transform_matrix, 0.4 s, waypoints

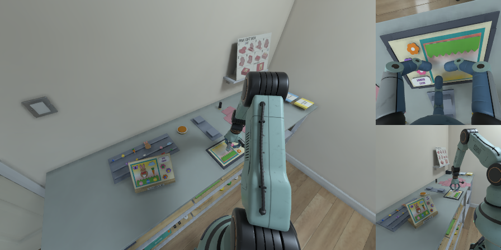R 351 -379 44, -1 0 -100, 65 76 0, 28, tips 0 -23 133, 19 10 132, -18 11 132. Base. Camera 37 164 769, 61 -41 -68, -56 -83 0
matrix: -0.763 0.646 -0.010 0.351 0.646 0.763 0.004 -0.379 0.010 -0.004 -1.000 0.044; gripper: 0.028; thumb: 0.000 -0.023 0.133; index: 0.019 0.010 0.132; middle: -0.018 0.011 0.132
base: 0.000 0.000 0.000

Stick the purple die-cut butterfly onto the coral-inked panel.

matrix: -0.493 0.870 -0.011 0.429 0.870 0.493 0.002 -0.287 0.007 -0.009 -1.000 0.045; thumb: 0.000 -0.023 0.132; index: 0.019 0.011 0.133; middle: -0.019 0.011 0.133
